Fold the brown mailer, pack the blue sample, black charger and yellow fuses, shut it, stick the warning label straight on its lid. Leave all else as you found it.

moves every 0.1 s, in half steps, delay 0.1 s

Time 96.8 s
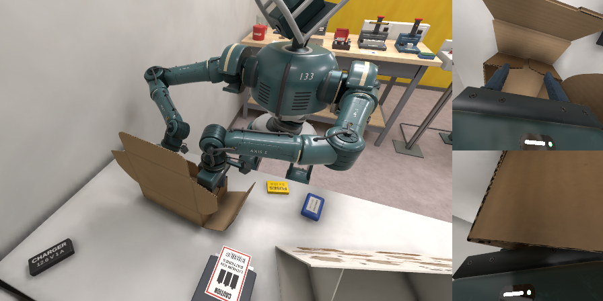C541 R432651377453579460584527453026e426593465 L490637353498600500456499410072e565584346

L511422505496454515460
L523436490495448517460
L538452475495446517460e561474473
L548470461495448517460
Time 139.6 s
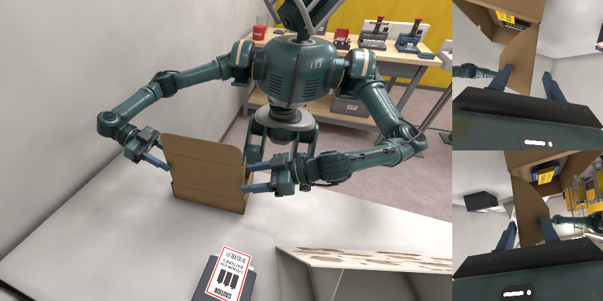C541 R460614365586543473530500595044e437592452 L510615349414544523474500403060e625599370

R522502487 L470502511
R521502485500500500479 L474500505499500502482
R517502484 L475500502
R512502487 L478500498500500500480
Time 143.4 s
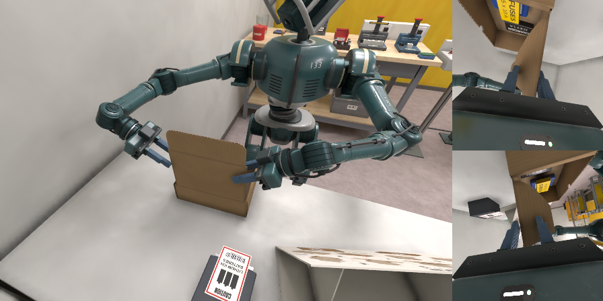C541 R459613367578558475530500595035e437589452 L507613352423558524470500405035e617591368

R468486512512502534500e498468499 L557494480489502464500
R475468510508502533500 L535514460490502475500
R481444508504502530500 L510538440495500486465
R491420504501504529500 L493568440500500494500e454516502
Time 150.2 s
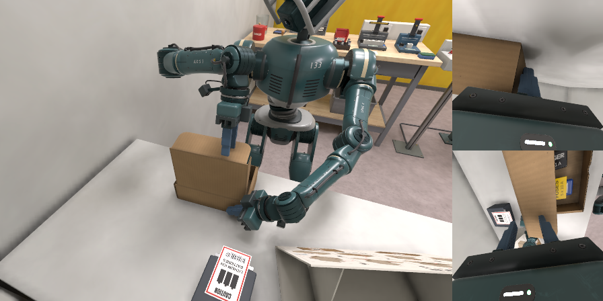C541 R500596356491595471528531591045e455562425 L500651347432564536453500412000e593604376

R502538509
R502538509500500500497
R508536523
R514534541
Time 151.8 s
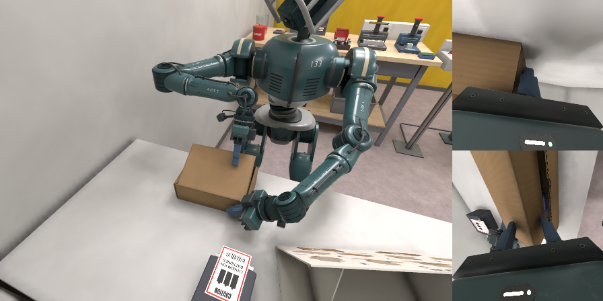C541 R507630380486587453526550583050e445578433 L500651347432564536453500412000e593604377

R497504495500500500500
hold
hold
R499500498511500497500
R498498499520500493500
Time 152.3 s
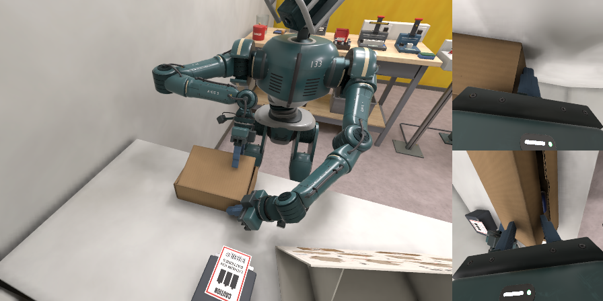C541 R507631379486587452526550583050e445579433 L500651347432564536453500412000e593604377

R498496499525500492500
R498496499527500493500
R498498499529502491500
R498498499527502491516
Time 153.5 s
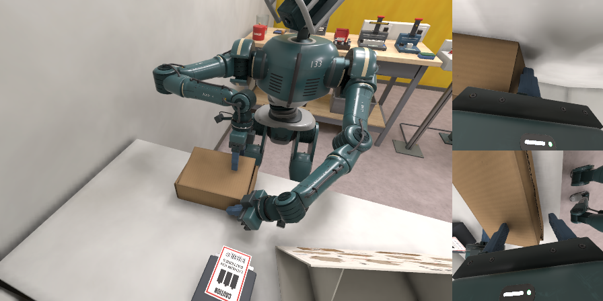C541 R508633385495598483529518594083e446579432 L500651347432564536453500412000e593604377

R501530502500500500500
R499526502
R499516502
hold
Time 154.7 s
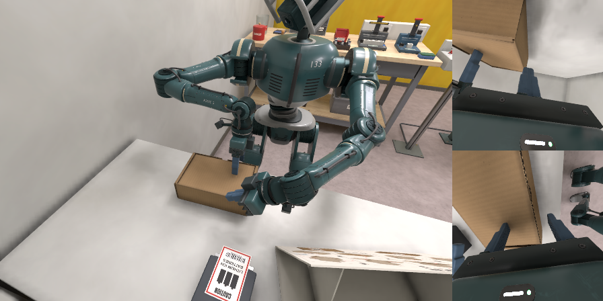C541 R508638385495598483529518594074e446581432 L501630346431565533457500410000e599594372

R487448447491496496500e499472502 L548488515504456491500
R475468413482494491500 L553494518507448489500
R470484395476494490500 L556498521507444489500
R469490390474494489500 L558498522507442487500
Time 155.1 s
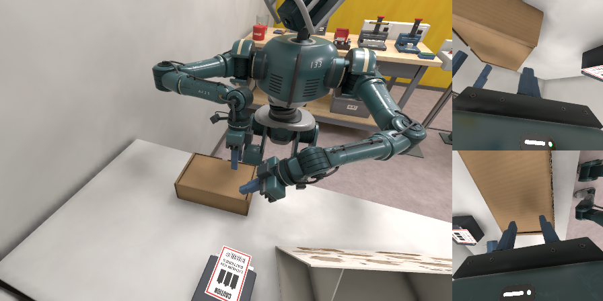C541 R506627374499597477527523593047e446576432 L511627349428569511489505401000e621590368

R469492390474492489500 L558498522507442487500
R469492390473492491500 L556500521507442487500
R471492389473494491500e511510482 L557500519507442487500
R475496390472492488500 L559500518507440487500
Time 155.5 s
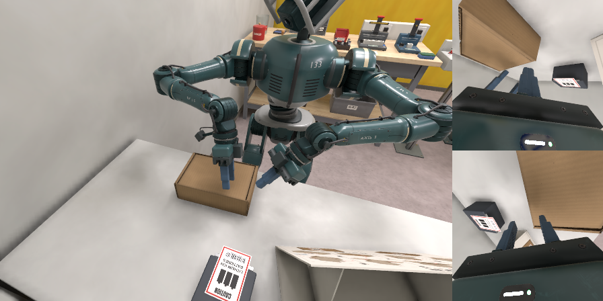C541 R499625351508591460525537589047e447580431 L524627353435575484532508406000e633579368

R482500394466490487500 L559500520507440487500
R495510401459488483500 L557500519507440487500
R509518411450486478500 L557500519507442487500
R518522424448486478500 L557498519506442485500
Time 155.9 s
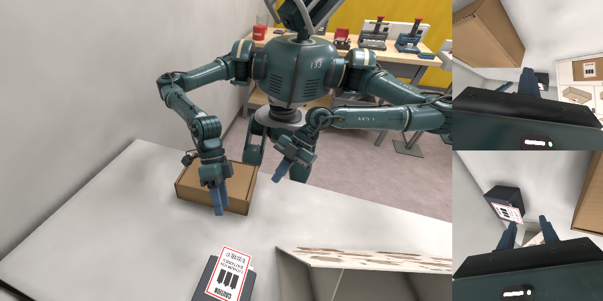C541 R496626328520578441524555580047e450585427 L536626357454581463570507429000e636574369

R514516456464490486500 L557498519508440486500
L561500520507444487500e480482499
R502498499496500499500 L574500526504462491500e515482504
R502500501 L580500527502480494500
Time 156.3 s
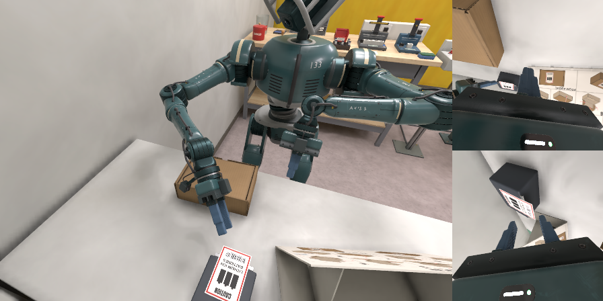C541 R498629318532559426525570566047e451594428 L549626361480586452593502464000e632571369

L556500517
hold
L500500500502500499500
hold
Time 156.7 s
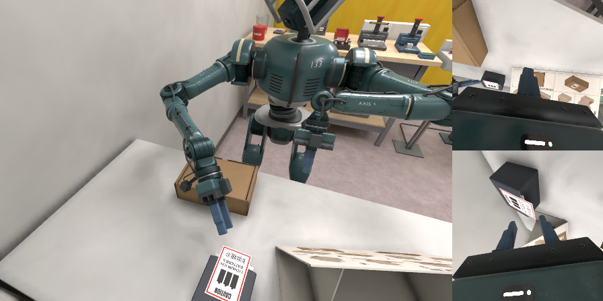C541 R499628318532558425525571566047e451594428 L560626365486586451596500473000e639570370

hold
R512520478
R520538456
R526546447
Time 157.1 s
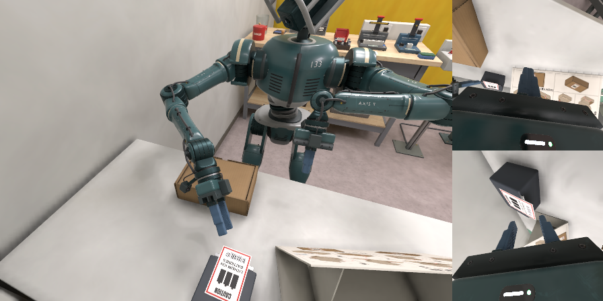C541 R499630316532558425526571566047e452595427 L560625365486587452596500473000e639570370

R522540450
R516530463
R510520476
R505508489
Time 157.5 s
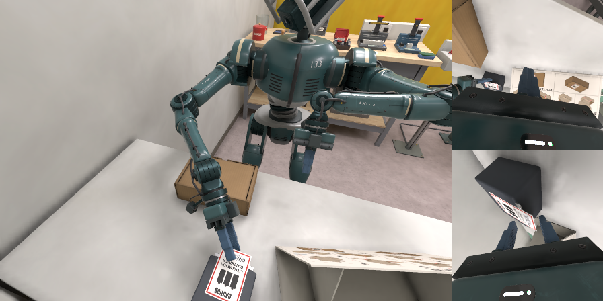C541 R504639306533558426525570566047e462599418 L560626365486587452596500473000e639570370

R503500497498500499492
R500490500
R499484502500500500482
R501484504
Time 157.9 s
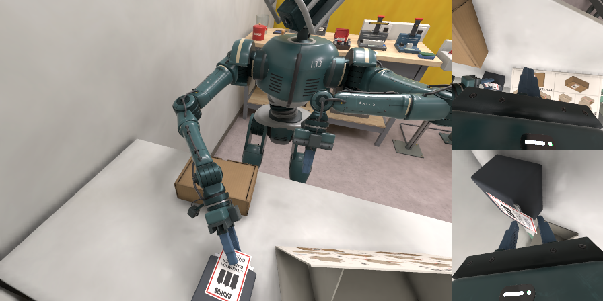C541 R505639305533558425526571566039e463600417 L560626365486587452596500473000e639570370

R502488507500500500482
R503490505e493488502
R501490502500500500483
R501488498
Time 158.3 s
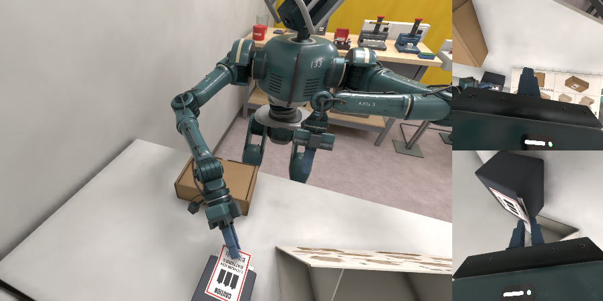C541 R505636306533558425526571566012e462598418 L560626365486587452596500473000e639570370

R499490496
hold
hold
R500500500
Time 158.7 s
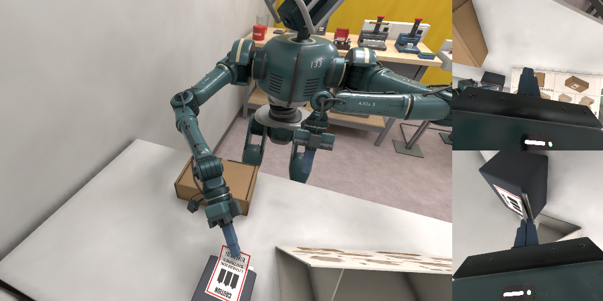C541 R505634305533558425526571566000e462596417 L560626365486587452596500473000e639570370

hold
hold
hold
R500458500 L482500497501522498500
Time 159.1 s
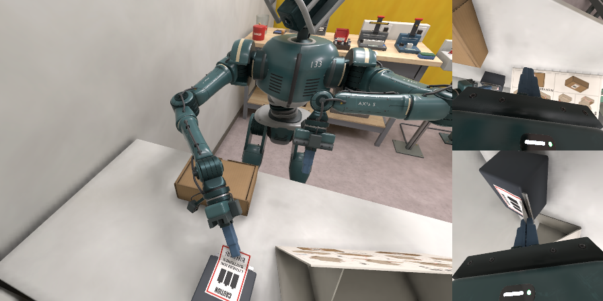C541 R505634305533558425526571566000e462596417 L560626365486587452596500473000e639570370

R499416502 L465500493502546494500
R497396510 L458498493503556495500
R496408524 L456496493503558495500
R490436553500498500500e455464538 L456496493503558495500e498496499
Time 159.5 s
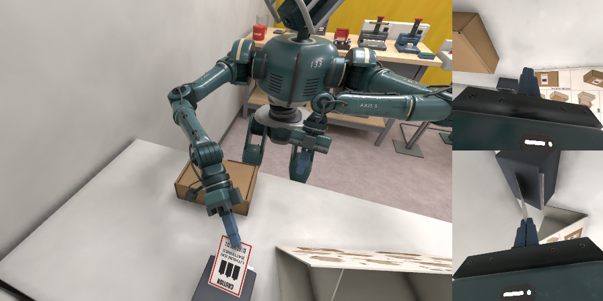C541 R505620306533558425526571566000e460590418 L554626364477588458585498448000e639570370

R484466583500496500500 L456498493502558494500e494494498
R482490599 L456498495502558494500
R484500601501496498500 L458498495503556495500
R484504601502494499500 L458498493503556495500
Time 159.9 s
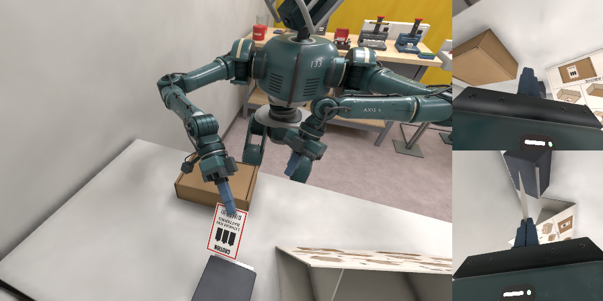C541 R502610322533558425524571566000e448585429 L545625363466590473556496417000e638570370

R484504601502494501500 L458498493502558494500
R484504601500494500500 L456498493502558494500
R481504603500494500500 L456498493503556495500
R481504603501494498500 L456498495503556495500
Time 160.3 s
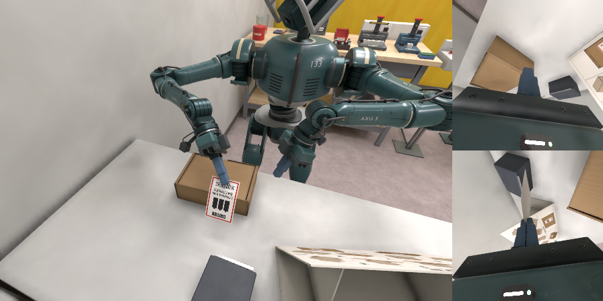C541 R498610344536558427522571567000e438586447 L536625361463592491517497401000e631572368

R484504601 L456500495502556494500
R484504601502496501500 L444498492501544496500e430502500
R483502595 L439498490501530498500
R490502560 L458498495
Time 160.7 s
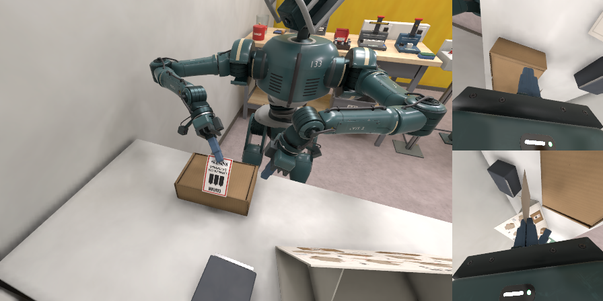C541 R494611365538558428520571568000e433584469 L525625359466594508478500402000e618575367

R498502522 L486500498500504500500
R502502501
L501500498
hold
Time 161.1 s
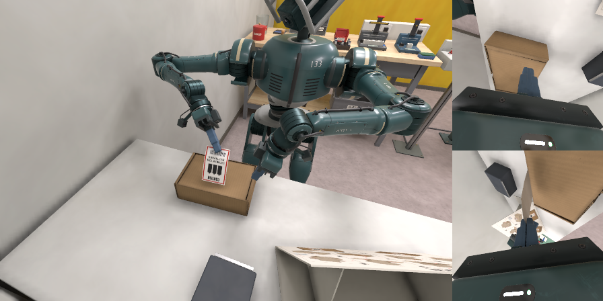C541 R493611373538558428520571568000e433582477 L520624358467594510472500404000e611575368

hold
R502520507
R504540516
R507546527
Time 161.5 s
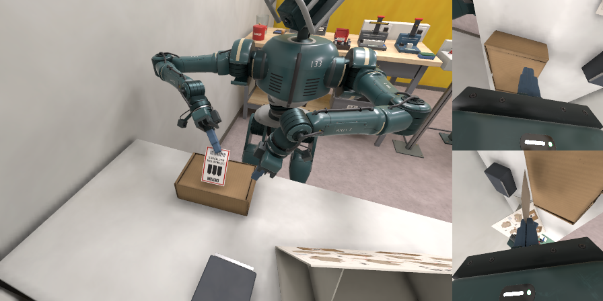C541 R493613373538558428520571568000e433583477 L520624358467594510472500404000e611575368

R510544534
R509546536
R508548531
R508554523
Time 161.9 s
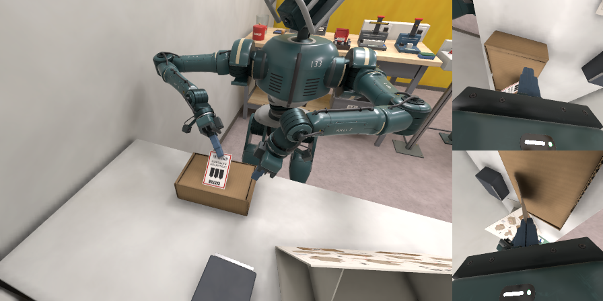C541 R495622380538558428520571568000e433583483 L520624358467594510472500404000e611575368

R506552516
R504534509
hold
hold
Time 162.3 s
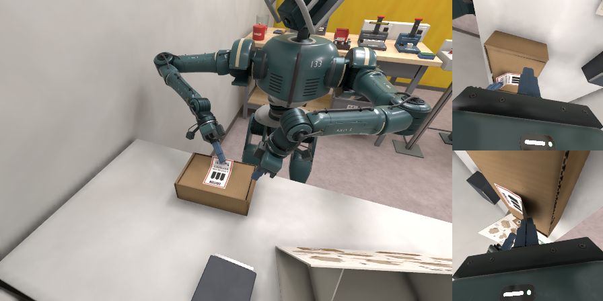C541 R496632384538558428520571568000e433585484 L520624358467594510472500404000e611575368

hold
L462506511
L422514521
L404518528
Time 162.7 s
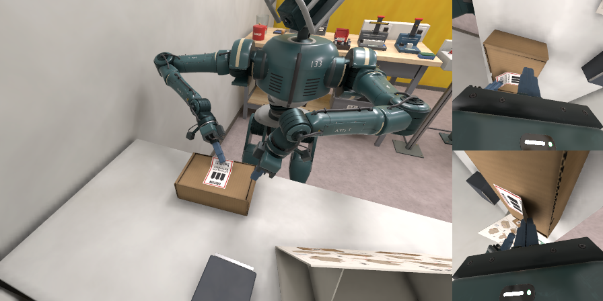C541 R496632384538558428520571568000e433585484 L517625359467594510472500404000e609575368

L407516525
L408518525e403504537
Re498496501 L415526523
L445538514
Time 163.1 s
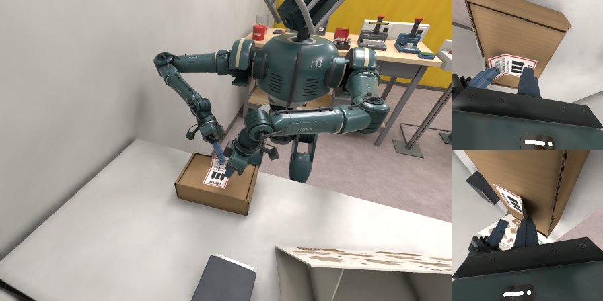C541 R496632384538558428520571568000e433585484 L497629364467594510472501404000e588577374

L478550507
L496544499
R498500499500500500514 L498530499
R499494496 L500516500
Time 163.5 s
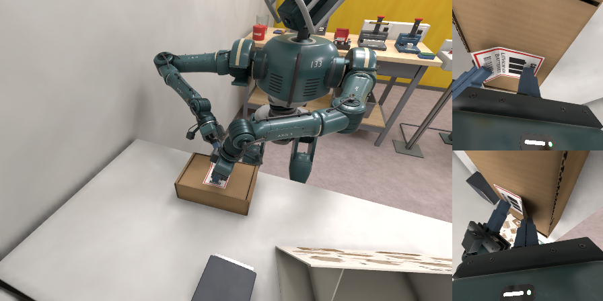C541 R496632384538558428520571568000e433584484 L490637366467594510472500404000e581581378

R496492491501500498514
L500516500501500498500
hold
hold
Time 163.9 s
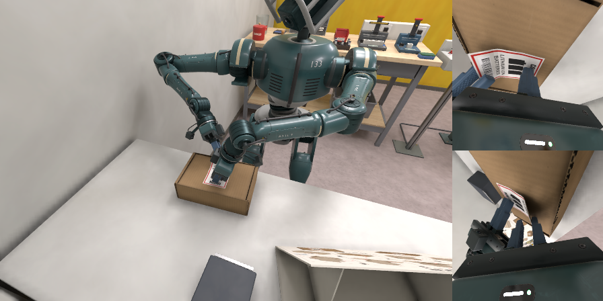C541 R496631383539558428520571568018e433584483 L490637366466594509472500404000e581582378

hold
hold
R497502497
hold
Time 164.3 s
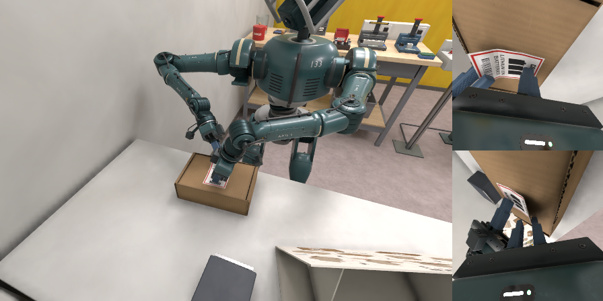C541 R496631383539558428520571568018e433584483 L490637366466594509472499404000e581582378

R497502497
R499500498
R499500498
hold
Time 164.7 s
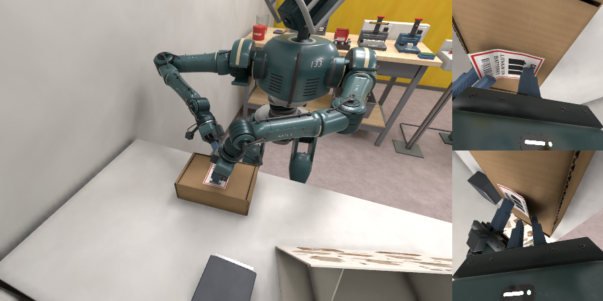C541 R495631382539558428520571568018e433584483 L490637366467594509472499404000e581582378

hold
R494494509
R489486518
R486480521
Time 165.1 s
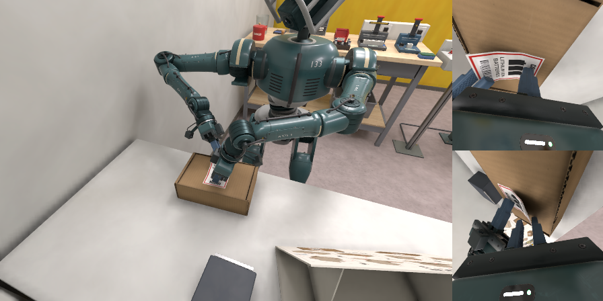C541 R494630384539558428520570568018e433584484 L490637366467594509472499404000e581582378

R482480522
R461474531506500500500
R438468539511500497500
R417472532514500495500
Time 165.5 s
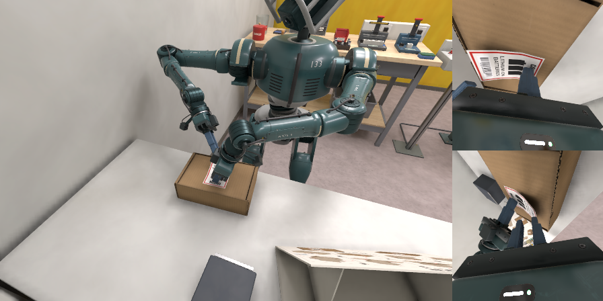C541 R488625390539560430520568570018e435580494 L490637366466594509472499404000e581582378

R406480519516500494500 L500512500
R403484514518500494500 L500490500
R403484514518500494500 L501470504
R403484514514500495500 L508474533
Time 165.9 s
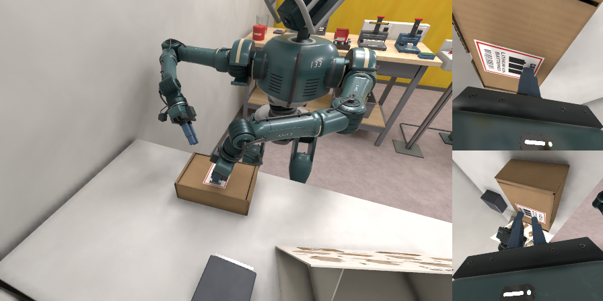C541 R468620395541566438523559578018e438577503 L490636366467594509472500404000e581581378

R412486514509500496500 L518496558
R444492510507500498500 L515516545
L506524516
L499526502
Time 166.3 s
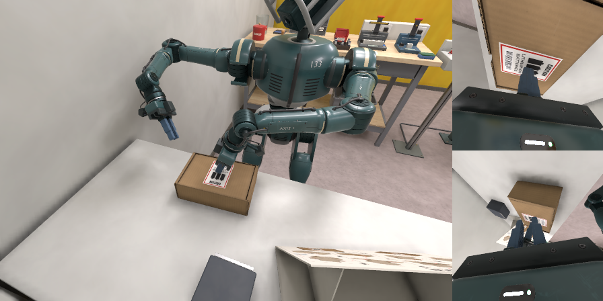C541 R453617397543569442524553581018e438576504 L492636375467594509472500404000e585580376

L500524500
L500516500
hold
hold
hold
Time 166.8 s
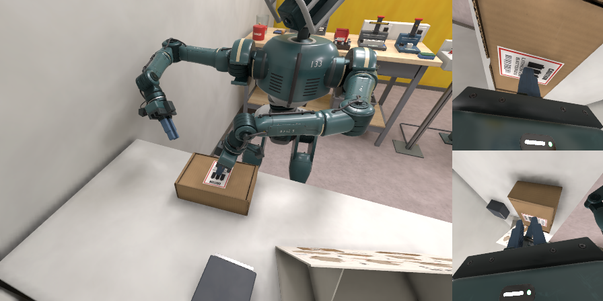C541 R454617397543569442524553581018e438576504 L492638375466594509472499404000e585582376

hold
L500490500e500486500
L502470507
L509474536
L519498561
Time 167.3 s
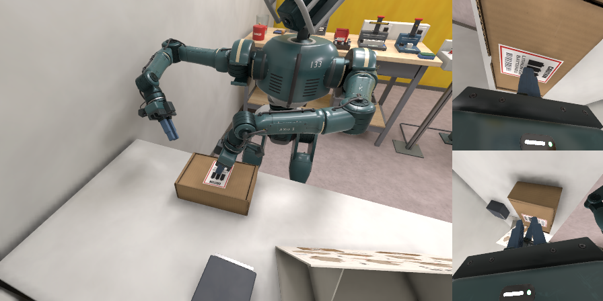C541 R453618397543569442524553581018e438577504 L492635375467594509472500404000e585579376

L515516545
L504522518
L499526502
L500524500
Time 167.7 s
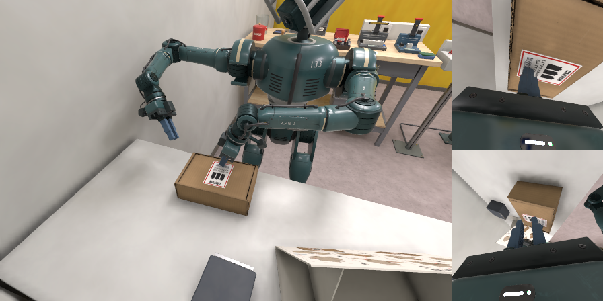C541 R454617397543569442524553581018e438577504 L495637384467594509472500404000e588579375

L501516498
hold
hold
R499502498500500500540e500498500 L515478498501500498540e512478495
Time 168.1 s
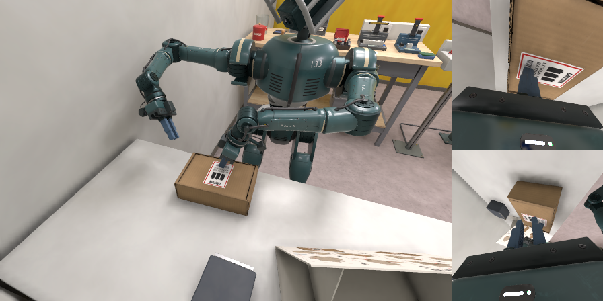C541 R454617397543569442524553581018e438576504 L495638384466594509472500404000e588580375

R499502498500500500540e498504499 L535442495501500498540
R500498500500500500540 L562432492500500500540
R500498500500500500534 L588452488500500500540
R500500500 L599466485500502500540
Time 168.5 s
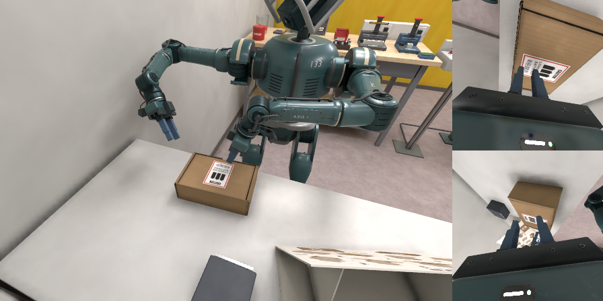C541 R453617397543569442524553581040e438577504 L505628383467594509472500404022e595574372

L603472486500502500534e598484482
L603472488e602480490
L605472486
L603474486501500498500
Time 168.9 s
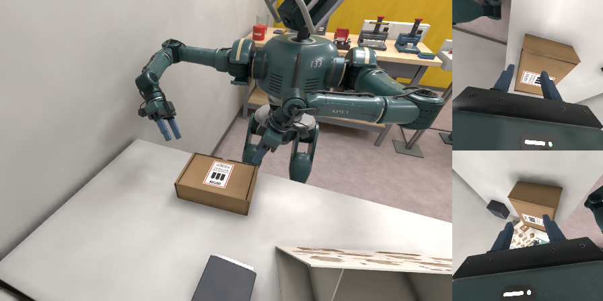C541 R453617397543569442524553581060e438577504 L526621380466594509472499404058e617571368

L597476486
L560484491
L521494497
L502500501
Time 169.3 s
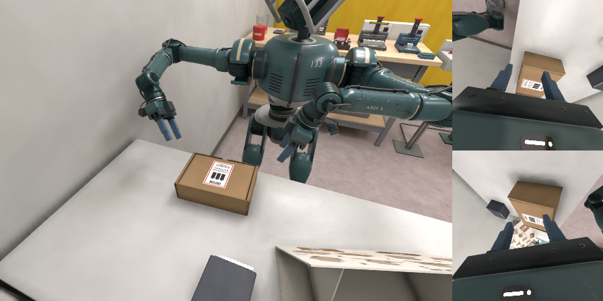C541 R454617397543569442524553581060e438577504 L543617378467594509472499404060e635570369

hold
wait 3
R502500501
hold
hold
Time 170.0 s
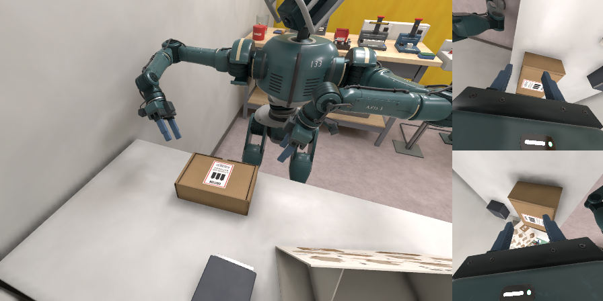C541 R454618397543569442524553581060e438577504 L543617378467594509472500404060e635570369

hold
hold
hold
hold
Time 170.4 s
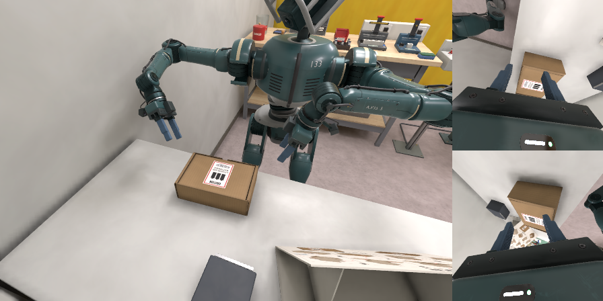C541 R454617397543569442524553581060e438577504 L543617378467594509472500404060e635570369

hold
hold
hold
hold
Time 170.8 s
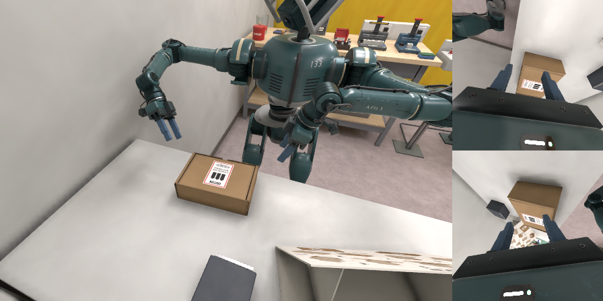C541 R454617397543569442524553581060e438577504 L543617378467594509472500404060e635570369

done
